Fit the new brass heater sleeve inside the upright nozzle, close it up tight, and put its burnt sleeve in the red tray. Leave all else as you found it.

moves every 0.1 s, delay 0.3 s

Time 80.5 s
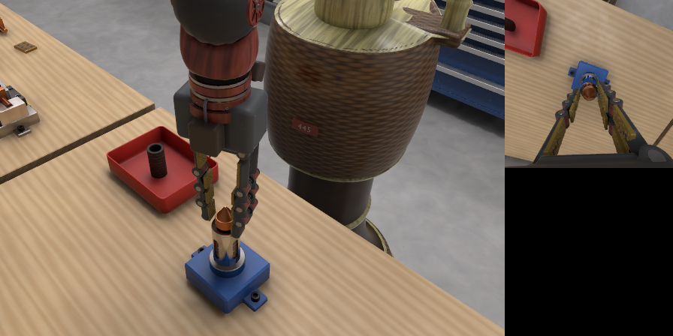C541 R492612358500600500598500479035e526473430

R499498502500445501500
R500498501500445501500
R500498501500445500500
R500498501500445500500
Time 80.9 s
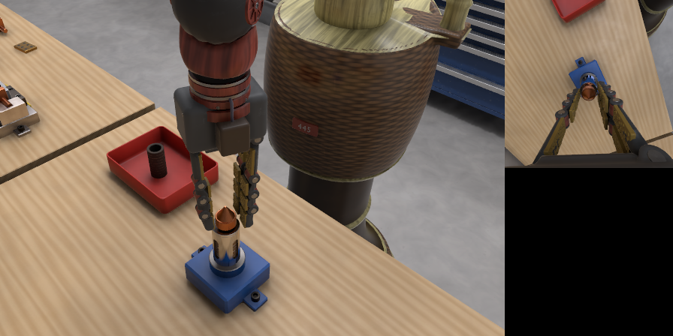C541 R492612358500600500585500553035e526473431

R499498502499445500500
R500498502499448500481
R500498502500466500500
R500499501500486500500
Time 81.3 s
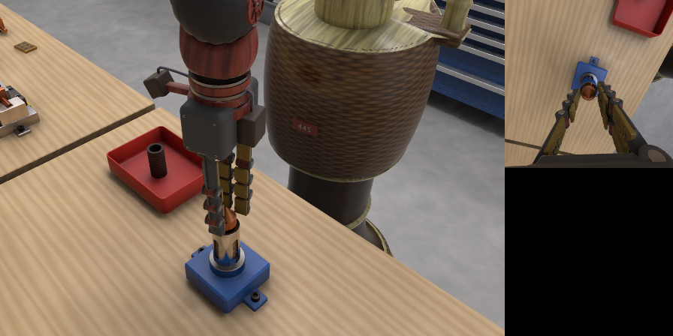C541 R492611358500600500533500594035e526473430

hold
hold
R500498502500500500500
hold
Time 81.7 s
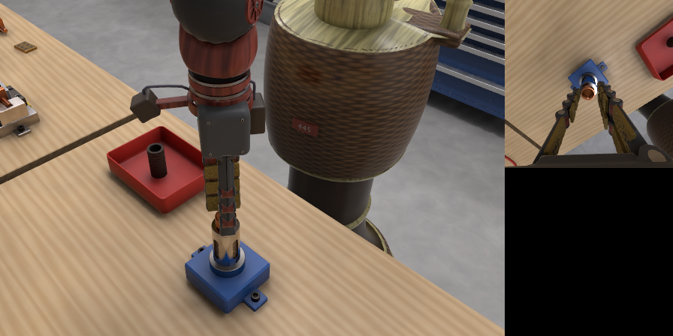C541 R492612358500600500484500599034e526473430

hold
hold
hold
R500498503500521500500
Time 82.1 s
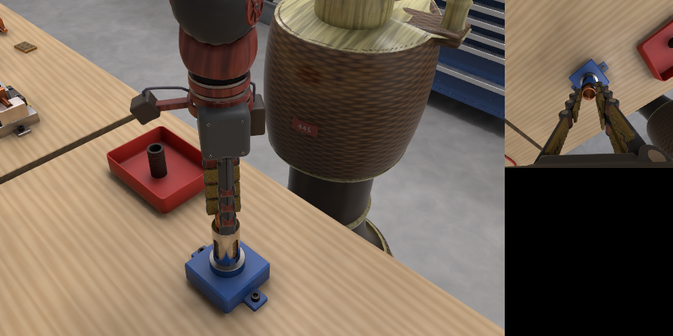C541 R492612358500600500484500599026e526473431

R500498503500543500500
R500498503500555500500
R500498503500556500500
R500498502500556499500
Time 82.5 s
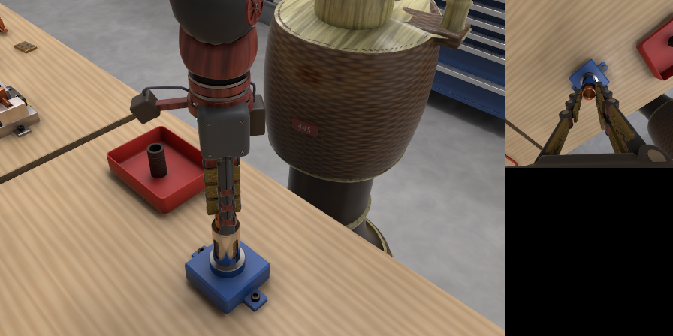C541 R492612358500600500492500600026e526473431

R500498502500556499500
R500498502500556499500
R500498502500556499500
R500498502500556499500
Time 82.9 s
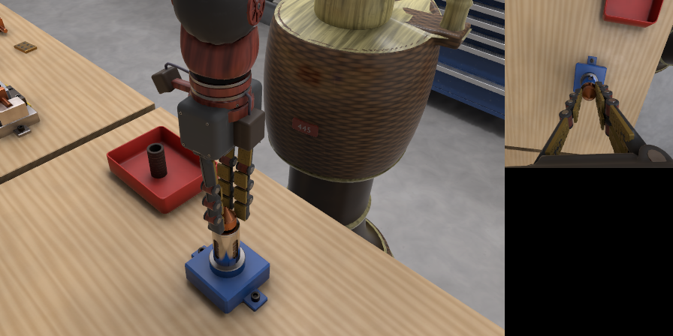C541 R492612358500600500563501577026e526473431

R500498502500555499500
R500498502500555499500
R500498502500555499500
R500498502500556499500
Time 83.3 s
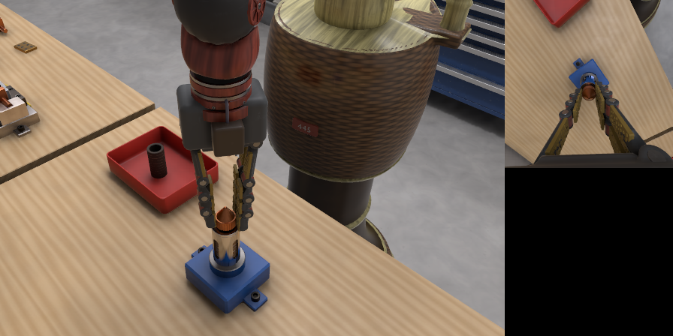C541 R492612358499600500600501501026e526473431

R499498502500556499500
R499498502499555499500
R499498502499555499500
R499498502499555499500
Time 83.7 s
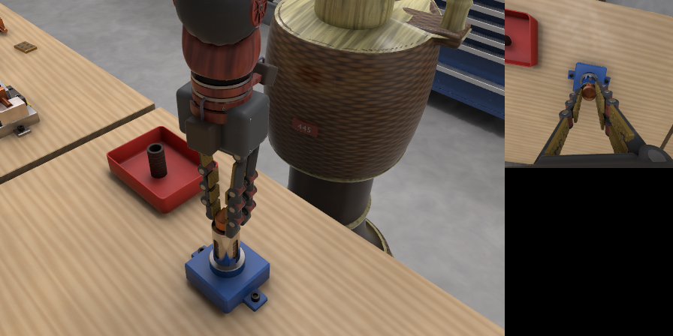C541 R492612358499600500579501438026e526473430

R499498502500556500500
R499498502500556500500
R499498502500555500500
R499498502500555500500
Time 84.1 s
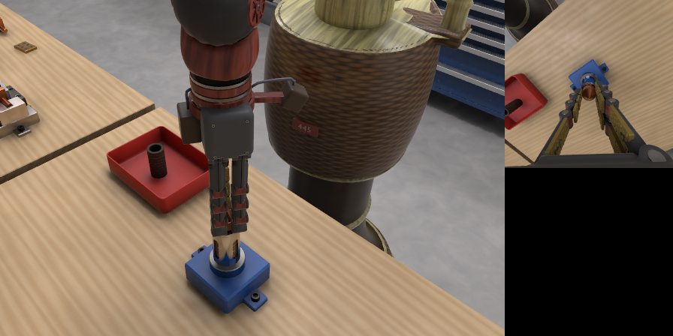C541 R492612358500600500514500401026e526473430

R499498502500555500500
R499498502500556500500
R499498502500556500500
R499498502500555500500
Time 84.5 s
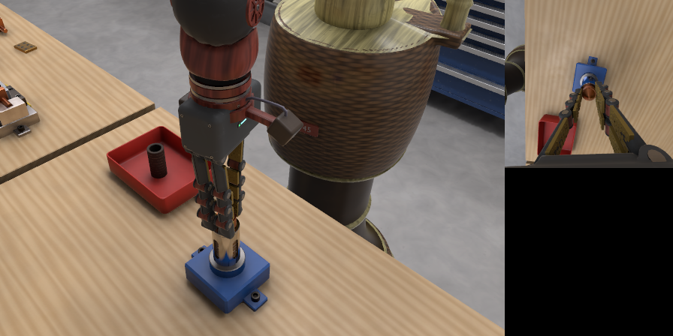C541 R492612358500600500433500426026e526473430

R499498503500551500510
R499498503500534500509
hold
hold
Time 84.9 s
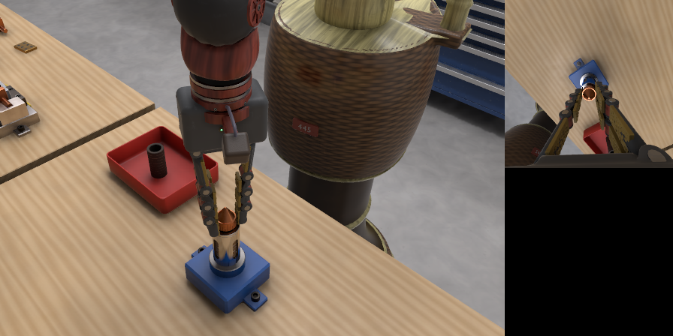C541 R492612358500600500401500484026e526473430

R499498502500500500500
R500498500
hold
hold
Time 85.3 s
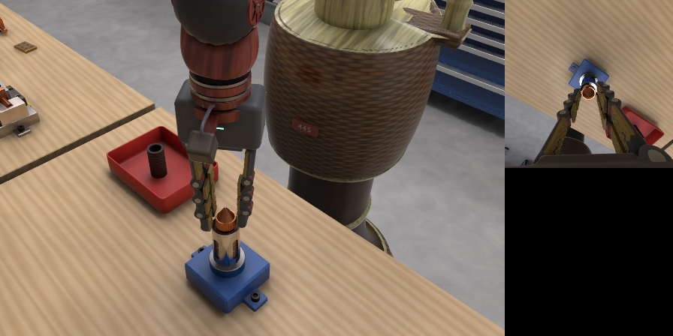C541 R492612358500600500401500514035e526473431

hold
hold
R500498502500478500500
R500498502500457500500
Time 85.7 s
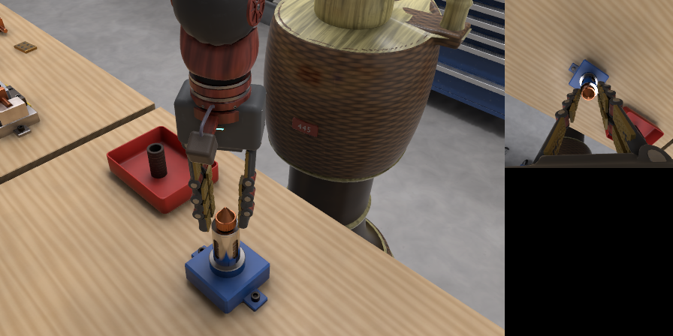C541 R492612358500600500401500514035e526473430

R500498502500445500500
R500499501500444500500
R499499501500444500500
R499498501500444500500
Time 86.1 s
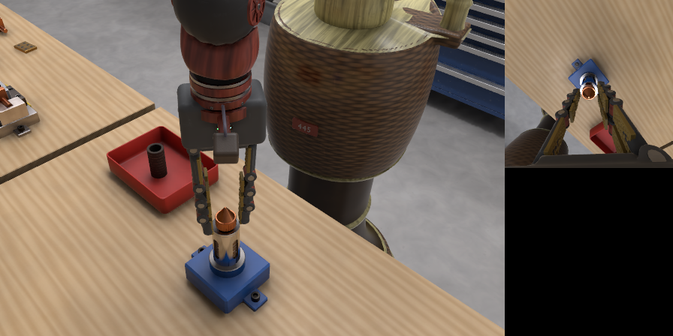C541 R492612358500600500405500468035e526473430

R500498502499444500500
R500498502499444500500
R500498502500445500500
R499498501500445500500
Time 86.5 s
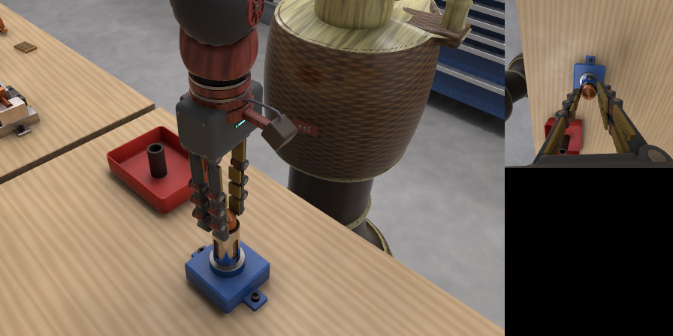C541 R492612358500600500456500410035e526473430

R500499501500444500500
R500499502500444500500
R500498502500444501500
R500498502499444501500
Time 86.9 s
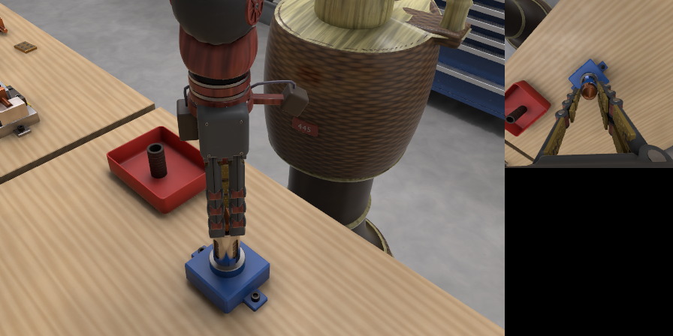C541 R492612358500600500522500402035e526473430

R500498501500444500500
R500498501500444500500
R499498501500444500500
R500499502500445500500
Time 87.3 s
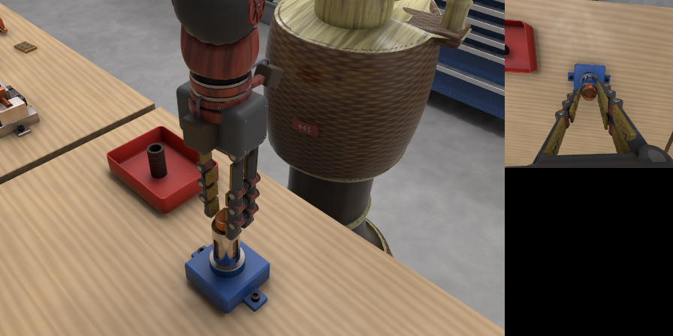C541 R492612358500600500584500446035e526473431

R500498502500445500500
R500498501499444500500
R499498501499444500500
R499499502500444501500
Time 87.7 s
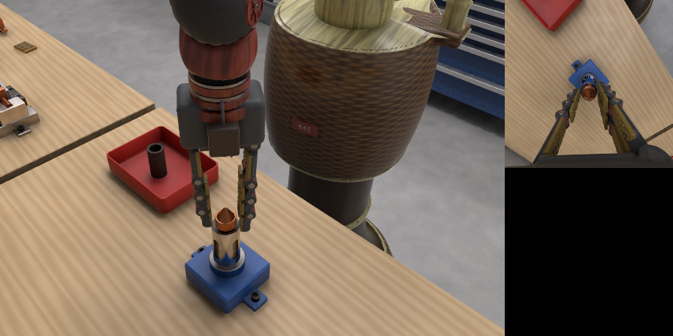C541 R492612358500600500595500530035e526473430

R500499502500444501500
R501498501500448500481
R500498501500466500500
R499498501499486500500
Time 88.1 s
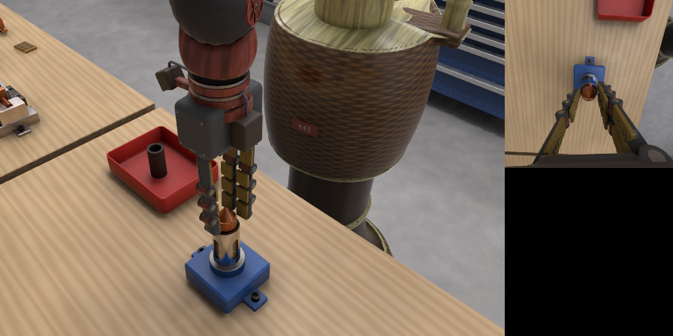C541 R491612358500600500555500584035e526473430

hold
hold
R500498502500500500500
hold
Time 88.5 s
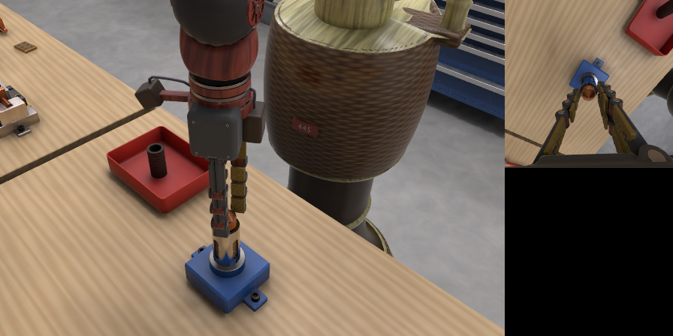C541 R492612358500600500518500598035e526473430

hold
hold
hold
R500498502501522500500
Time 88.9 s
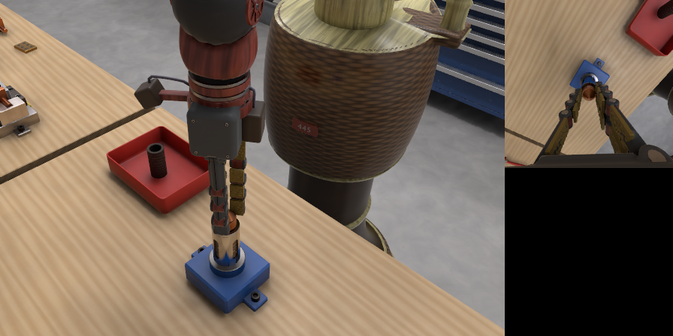C541 R491612358500600499517501598026e526473431

R500499502501544499500
R501499502500555499500
R500499502500555499500
R500499502500556499500
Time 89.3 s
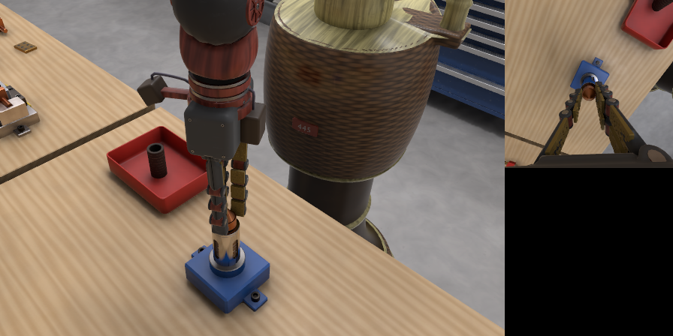C541 R491612358500600500544500590026e526473431

R500499502500556499500
R500499502500556499500
R500499501500556499500
R500499501500556499500
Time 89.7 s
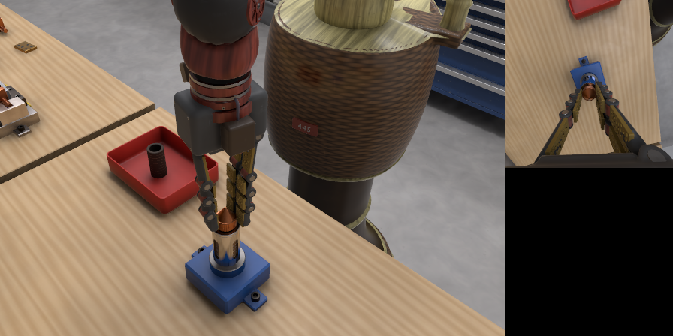C541 R492612358499600499591501542026e526473431

R500499501500556499500
R499499501500556499500
R499499501499556499500
R499499501499556499500
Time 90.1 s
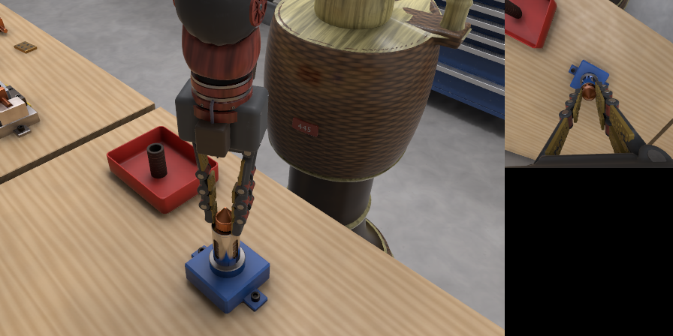C541 R492612358499600500590501457026e526473430

R499498501499556500500
R499498501499556500500
R499498502499556500500
R499498502499556500500
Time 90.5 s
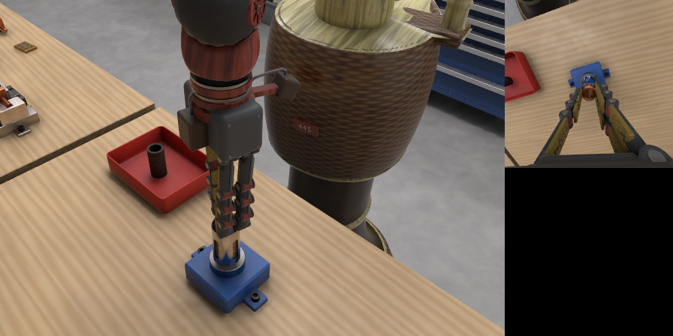C541 R492612358500600500543500410026e526473430

R498498502500556500500
R498498502500556500500
R498498502500556500500
R498498502500556500500
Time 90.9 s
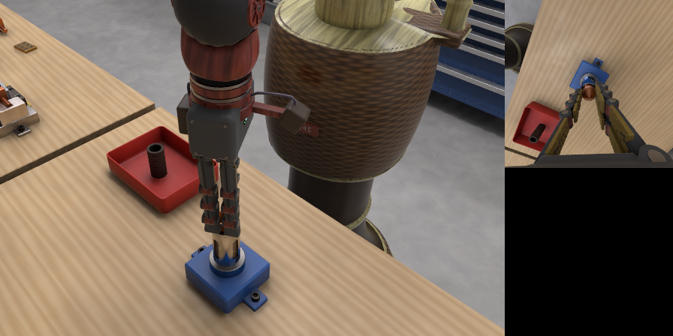C541 R492612358500600500467500406026e526473430

R499498503500556500500
R499498503500556500500
R499498503500552500510
R499498503501534500509
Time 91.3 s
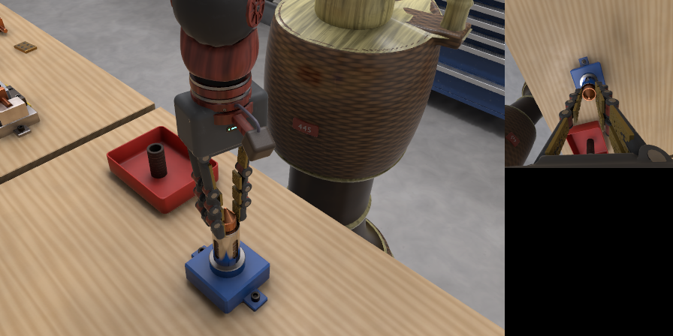C541 R492612358500600500406500465026e526473430

R499498503501514500500
hold
hold
hold
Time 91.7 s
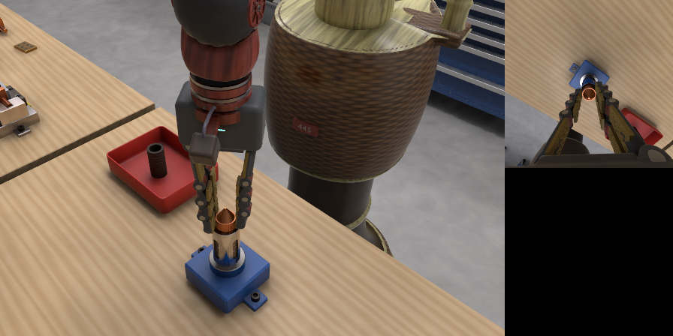C541 R492612358500600500401500514027e526473430

hold
hold
hold
hold
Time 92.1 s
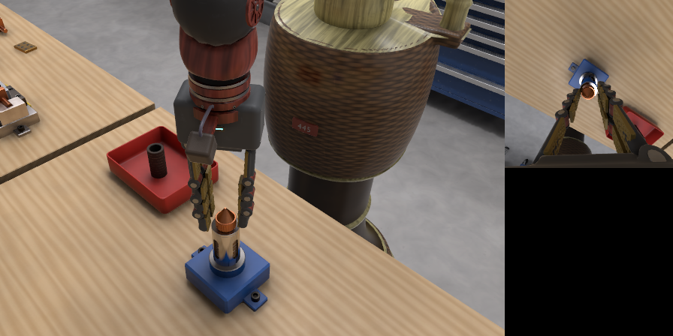C541 R492612358500600500401500514035e526473430

R500498502499477500500
R500499502499454500500
R500499502500442500500
R499498501500441500500
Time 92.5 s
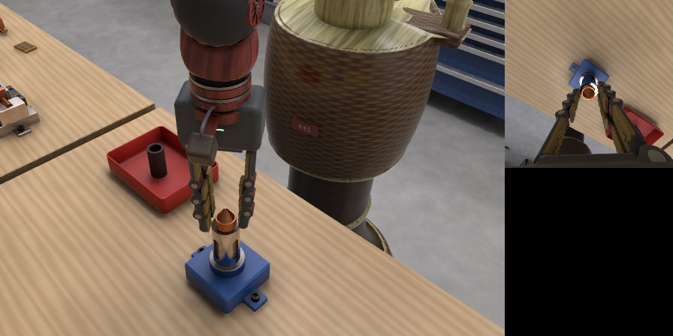C541 R492612358500600500400500504035e526473430

R499498501500440500500
R500498501500440500500
R500498502500440500500
R500498501499441500500
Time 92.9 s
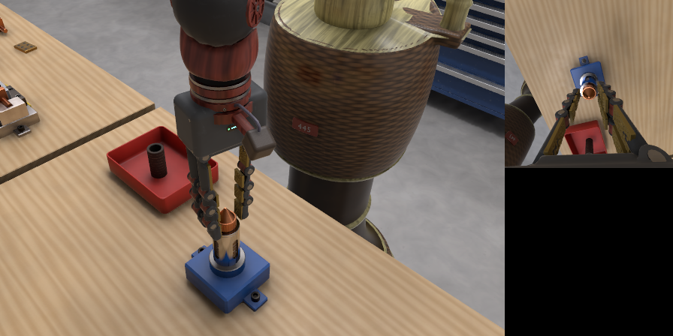C541 R492612358500600500429500430035e525473430

R500498502499441500500
R500499502500441501500
R499498502500440501500
R500499501500440500500
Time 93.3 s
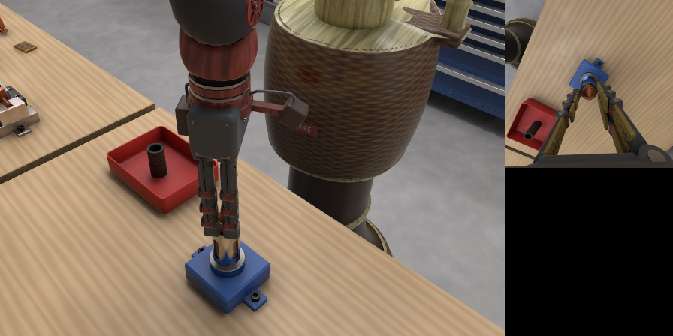C541 R492612358500600500493500400035e526473430

R500498501500441500500
R500499501500441500500
R499498501500440500500
R499498502500440500500
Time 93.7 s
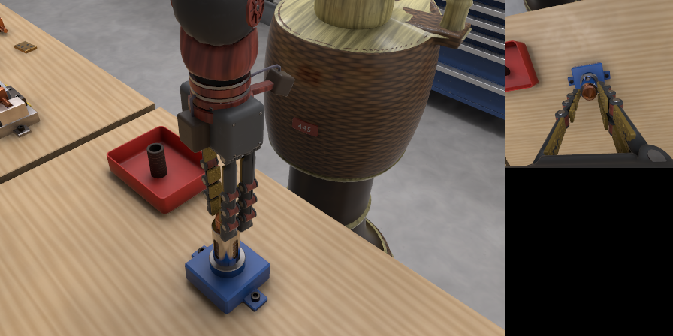C541 R492612358500600500569500428035e526473430

R500498502499441500500
R500498502499441500500
R500498501500440501500
R500498501500444501481
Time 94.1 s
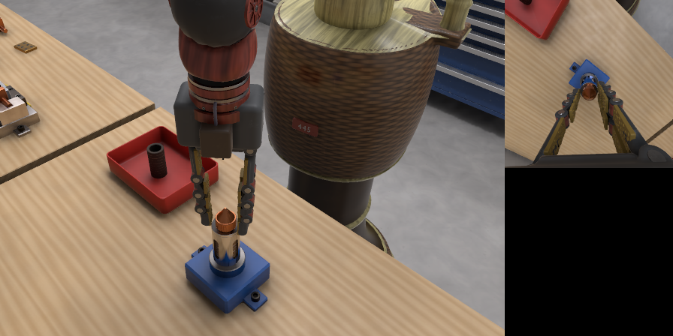C541 R492612358500600500599500513035e525473430

R500499501500464500500
R500499502500485500500
hold
hold
